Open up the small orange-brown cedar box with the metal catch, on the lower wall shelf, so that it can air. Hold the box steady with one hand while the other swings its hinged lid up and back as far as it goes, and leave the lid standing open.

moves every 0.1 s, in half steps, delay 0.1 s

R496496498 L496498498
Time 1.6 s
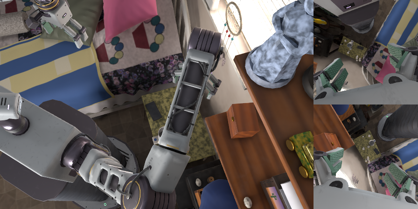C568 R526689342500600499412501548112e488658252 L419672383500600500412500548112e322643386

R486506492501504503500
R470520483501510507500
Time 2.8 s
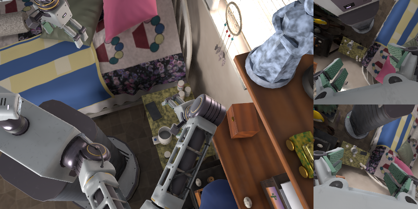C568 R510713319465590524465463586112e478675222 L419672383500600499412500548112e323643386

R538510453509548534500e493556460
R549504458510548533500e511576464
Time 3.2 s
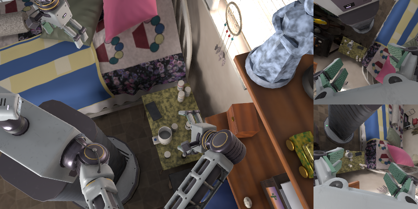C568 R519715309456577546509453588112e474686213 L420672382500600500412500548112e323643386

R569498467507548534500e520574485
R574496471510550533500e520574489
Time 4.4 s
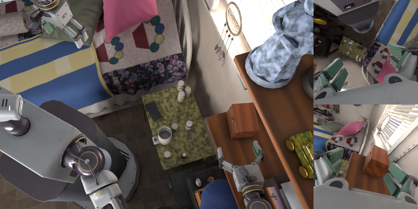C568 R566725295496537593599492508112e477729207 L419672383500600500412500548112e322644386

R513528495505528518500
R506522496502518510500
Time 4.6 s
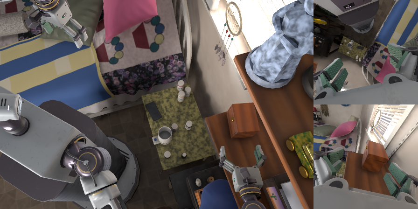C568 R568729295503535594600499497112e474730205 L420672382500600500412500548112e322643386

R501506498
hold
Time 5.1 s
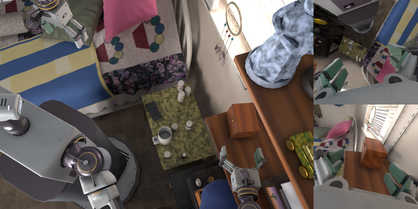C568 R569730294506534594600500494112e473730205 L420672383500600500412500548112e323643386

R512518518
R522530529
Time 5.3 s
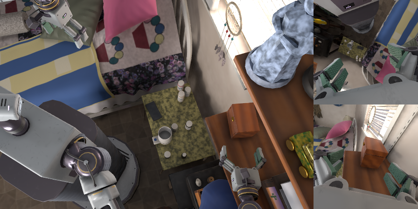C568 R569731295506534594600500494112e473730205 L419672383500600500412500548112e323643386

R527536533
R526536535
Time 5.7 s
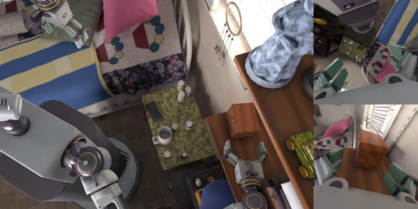C568 R577741304505534594600500494112e481731209 L420672383500600500412500548112e323643386

R509518550
R499512556500502500500
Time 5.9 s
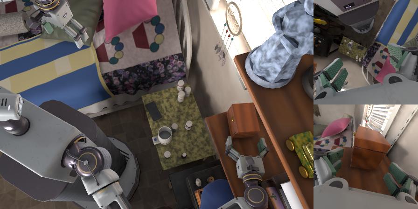C568 R578743308505534594600500494112e483731210 L420672383500600500412500548112e322643386

R496508559
R496506555
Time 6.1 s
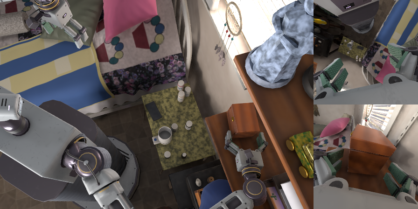C568 R578745316506534594600500494112e487730213 L419672383500600500412500548112e322643386

R495504541
R495500526
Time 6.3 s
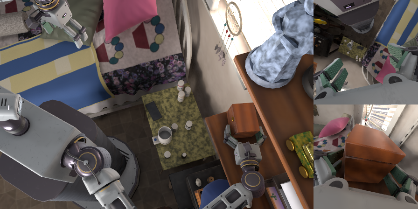C568 R578745320506534594600500494112e488730214 L419672383500600500412500548112e322643386

R496498509
hold
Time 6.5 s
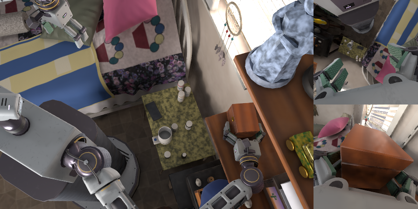C568 R578746322506534594600500494112e489730215 L420672383500600500412500548112e322643386

hold
hold
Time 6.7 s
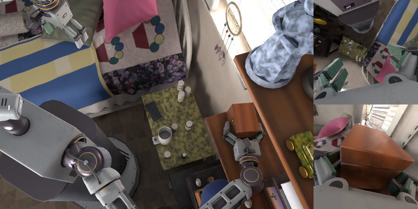C568 R578746322506534594600500493112e489730214 L420672382500600500412500548112e322643386

hold
hold
R494492499
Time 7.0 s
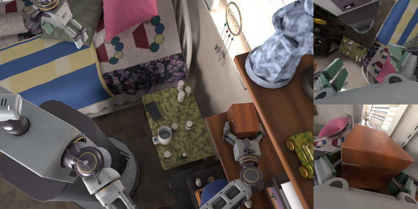C568 R578746322506534594600500493112e489730215 L419672383500600500412500548112e322643386

hold
hold
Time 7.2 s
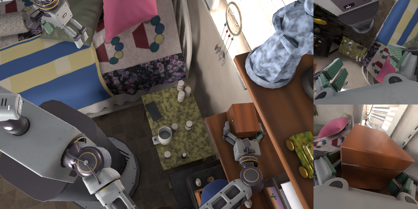C568 R578746322506534594600500494112e489730214 L420672383500600500412500548112e322643386

hold
R496496498501500498460
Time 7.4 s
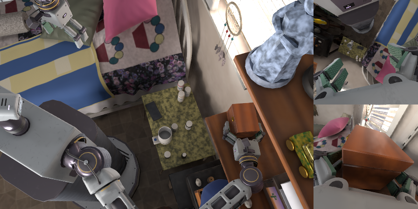C568 R578745322506534594600500493112e489729214 L420672383500600500412500548112e322643386

R496496498500500500460
R496496498500500500460
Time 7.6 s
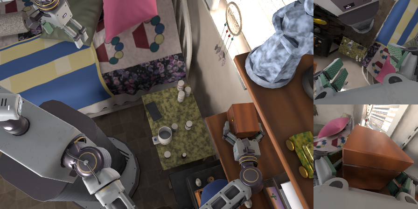C568 R578745322506534594600500493100e489730214 L420672383500600500412500548112e322643386

R496496498500500500460
hold
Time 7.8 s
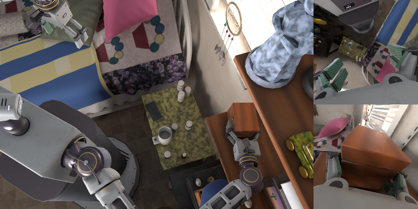C568 R578745322506534594600500494085e489730214 L420672383500600500412500548112e322643386

hold
hold
hold
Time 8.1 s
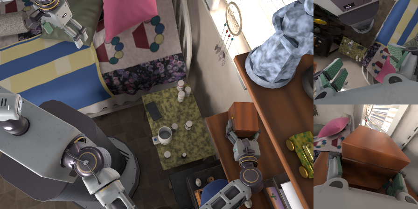C568 R578745322506534594600500494085e489730214 L420672383500600500412500548112e322643386

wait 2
R496488500 L513508495490494498500
R494478499e505504504 L533518490477488497500
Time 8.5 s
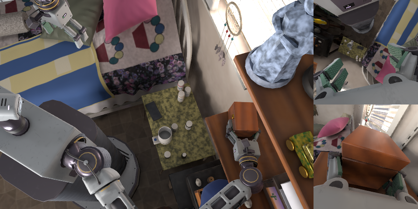C568 R578745322506534594600500493085e489730214 L420672382500600499412501547112e322643386

R492466499 L546526489470484498500
R486460496 L550526491468482497500
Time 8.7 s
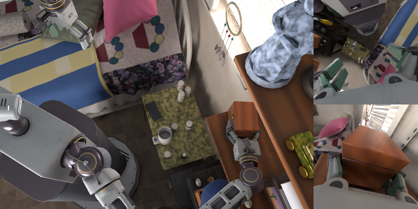C568 R577742322506535594600500493085e489730214 L426675381502599486409507540112e327645389

R471464492503496499500 L549526488467482496500e539520526
R456466485503492499500 L548526486467482495500
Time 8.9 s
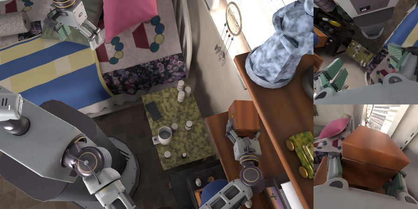C568 R575739322505535594600500494085e487730213 L432679380504597475406512533112e331647392

R446476483503486499500 L546526485467482495500
R443482482503482499500 L548526486467482495500
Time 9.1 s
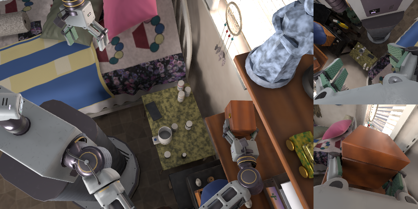C568 R572737320503534594600500497085e486730212 L437681379506594467405516527112e333648394

R440486483502480501500 L551526487467482495500e536528529
R440486487500480500500 L552526490467482496500e535528526
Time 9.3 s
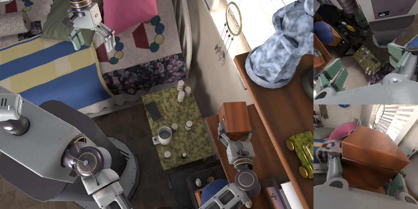C568 R564736318495534594600500506085e483731210 L444685377511588454403521516112e338652399

R441488496500478500500 L550526489467482496500
R440488502501478498500 L550526489467482495500
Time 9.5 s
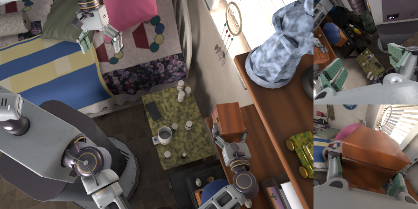C568 R558735317488534593599500513085e481731209 L450688376515582444403522507112e341656402

R439488510503478499500 L550524489467482495500
R440488518502480501500 L549524488467480495500
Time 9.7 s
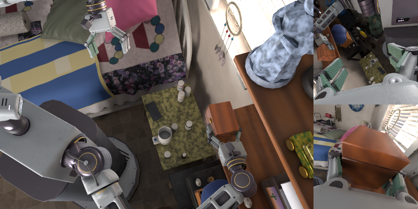C568 R552735319481534592598500521085e481731209 L456691375520574436403524498112e343660405

R442488523500480500500 L549524487467480495500e527536527
R445490526500480500500 L550524489467482495500e528538525
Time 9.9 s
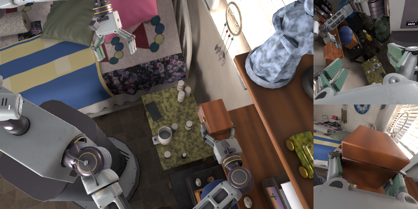C568 R548734320475534591597500526085e481731209 L460693374524568431403524490112e345662407

R448490530502480501500 L550524489467482496500e528542525
R449492532502480501500 L550526489467480496500
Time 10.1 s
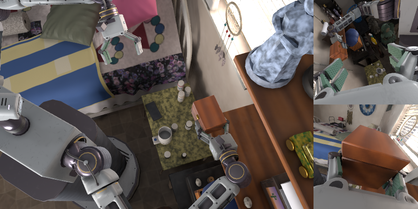C568 R542734324469534589594500533085e482731210 L466696373529559425405524481112e347665409

R450490535500480500500e525504517 L550526489467482495500
R449490537500480500500 L550524489467482495500
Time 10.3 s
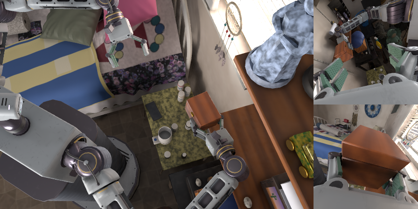C568 R536733328461534585591500542085e485731212 L474700372537547420407521470112e351673414

R452490536502480501500 L550522489467480495500
R454492537502480501500 L550522489467480495500
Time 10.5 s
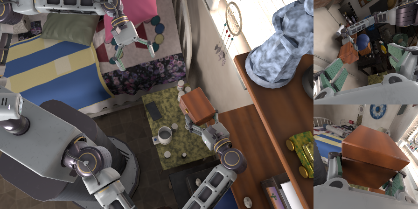C568 R531733333454534582587500549085e488731214 L480703371543537418410518461112e353678416

R456492535501482498500 L548524490467482495500e530556517
R460492533501484498500 L550524489467482495500e532562516
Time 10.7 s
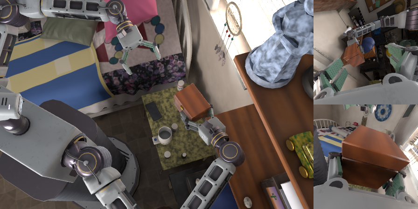C568 R527732337449534579584500555085e491730216 L485706370549526417413514453112e356684418

R467492527502486501500 L550524489467480496500e532568516
R471492522502488501500 L550522489467480496500
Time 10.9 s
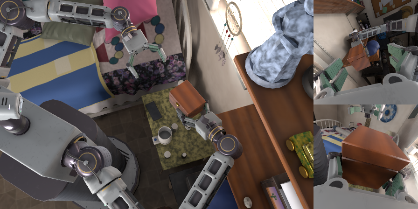C568 R523732340445534576581500559085e493729218 L491709369554516418416509446112e359691420

R476494516500492500500 L545522491469482495500
R480494511500494500500 L538518493476484496500
